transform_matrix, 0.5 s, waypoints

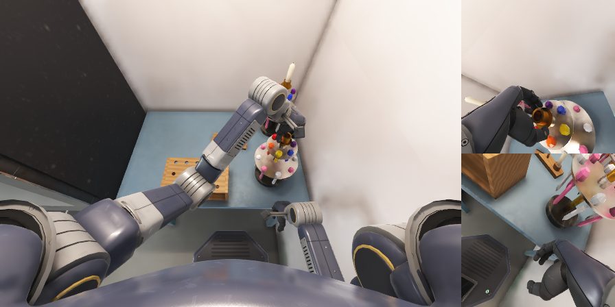R 212 -191 63, -42 1 -91, 91 0 -42, 41, tips 15 19 124, 24 75 126, 7 74 125, -10 40 66, -22 39 60. L 451 -193 316, 0 0 -100, -45 89 0, 40, tips 15 -19 124, 24 -74 125, 6 -75 125, -10 -40 62, -22 -40 56. Base. Head 0 59. Camera 100 -1 786, 52 0 -86, 0 -100 0
right matrix: 0.005 0.907 -0.421 0.212 1.000 -0.002 0.007 -0.191 0.006 -0.421 -0.907 0.063; gripper: 0.041; thumb: 0.015 0.019 0.124; index: 0.024 0.075 0.126; middle: 0.007 0.074 0.125; ring: -0.010 0.040 0.066; little: -0.022 0.039 0.060
left matrix: -0.891 -0.455 -0.002 0.451 -0.455 0.891 0.001 -0.193 0.001 0.002 -1.000 0.316; gripper: 0.040; thumb: 0.015 -0.019 0.124; index: 0.024 -0.074 0.125; middle: 0.006 -0.075 0.125; ring: -0.010 -0.040 0.062; little: -0.022 -0.040 0.056
base: 0.000 0.000 0.000
head: 0.000 1.028

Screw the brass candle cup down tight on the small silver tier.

right matrix: 0.005 0.907 -0.421 0.213 1.000 -0.002 0.007 -0.191 0.005 -0.421 -0.907 0.063; thumb: 0.015 0.018 0.124; ring: -0.010 0.040 0.065; little: -0.021 0.039 0.059
left matrix: 0.055 -0.998 -0.005 0.450 -0.998 -0.055 -0.002 -0.195 0.002 0.006 -1.000 0.316; thumb: 0.015 -0.020 0.125; ring: -0.010 -0.040 0.065; little: -0.021 -0.040 0.058
